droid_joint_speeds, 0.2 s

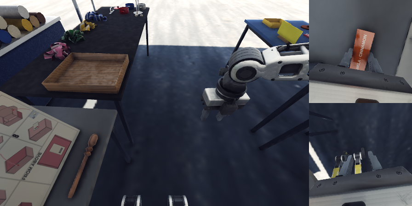R joints 107 53 -119 124 90 -72 66, 358 -200 151, 0 0 -100, 4 -100 0, 45. L joints 104 94 -143 60 124 -50 -60, 265 681 28, 20 -5 -98, -21 -98 1, 44. Torso joints 428. Base. Head 0 50. Camera 118 0 517, 64 0 -77, 0 -100 0

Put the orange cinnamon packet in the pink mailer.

[0.02, 0.00, 0.01, -0.01, 0.03, -0.02, -0.01, 0.59, -0.50, 0.41, 1.51, 0.41, -0.93, -0.70, 0.46, 0.63, -0.009, 0.000, 0.000, 0.00, 0.00, 0.00]
